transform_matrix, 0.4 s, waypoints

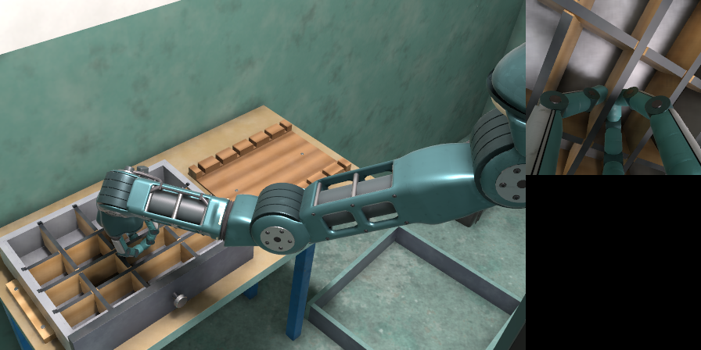R 661 -56 45, -13 -20 -97, -83 56 -1, 2, tips 0 -15 151, 5 3 151, -6 3 150. Base. Camera 273 624 895, 16 -74 -65, -97 -25 5
matrix: -0.547 -0.827 -0.128 0.661 -0.802 0.562 -0.200 -0.056 0.238 -0.007 -0.971 0.045; gripper: 0.002; thumb: 0.000 -0.015 0.151; index: 0.005 0.003 0.151; middle: -0.006 0.003 0.150
base: 0.000 0.000 0.000

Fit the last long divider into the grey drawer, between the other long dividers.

matrix: -0.548 -0.827 -0.128 0.661 -0.800 0.563 -0.206 -0.056 0.243 -0.011 -0.970 0.047; gripper: 0.005; thumb: 0.000 -0.017 0.151; index: 0.006 0.004 0.151; middle: -0.007 0.005 0.151
base: 0.000 0.000 0.001
